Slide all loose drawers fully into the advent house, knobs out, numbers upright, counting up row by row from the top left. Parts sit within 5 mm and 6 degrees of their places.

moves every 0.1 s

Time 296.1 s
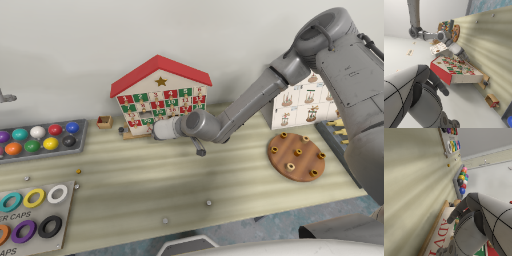C553 R476645355490577563401500484034t513516634i516585635m506547580r489543571e574553346 L381581332498572569400503493035t513484634i516415636m507453580r489457571e351520216

R499499512
R499499512
R499499510
R499499508
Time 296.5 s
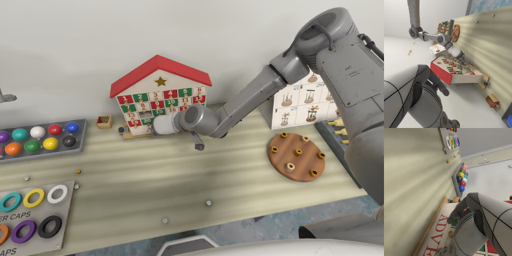C553 R475645360490577563401500484034t513516634i516585635m506547580r489543571e574553346 L381581332497572569400503493035t513484634i516415636m507453580r489457571e351520216

R500499505
hold
hold
hold
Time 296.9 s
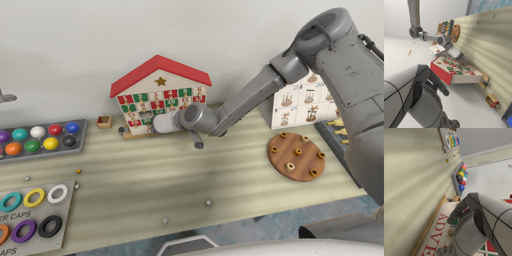C553 R475645361490577562401500484034t513516634i516585635m506547580r489543571e574553347 L381581332497572569400503493035t513484634i516415636m507453580r489457571e351520216

R502498496 L503503504499500500500t499503500i500496500
R503496491t500500501 L506508510497500500500t499506500i500493500
R508490490500500500500 L511516517495500501500
R514481494e509480499 L514522522494500501500
